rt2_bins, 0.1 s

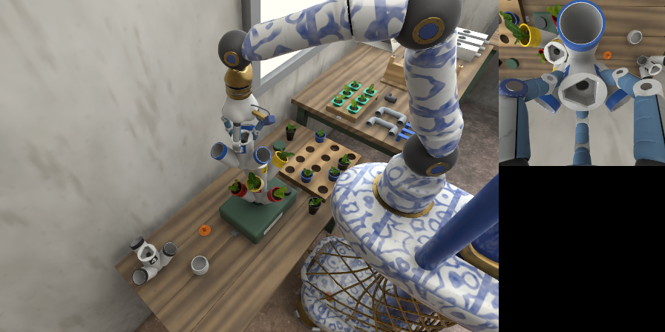R 457 226 443, 1 0 -100, 49 87 0, 48, tips 0 -32 146, 29 16 146, -26 15 146. Base. Camera 72 613 980, 44 -47 -77, -75 -66 -3

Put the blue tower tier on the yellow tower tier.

0 129 115 127 128 128 127 196 128 128 128 128 128 128 128 128 128 128 128 128
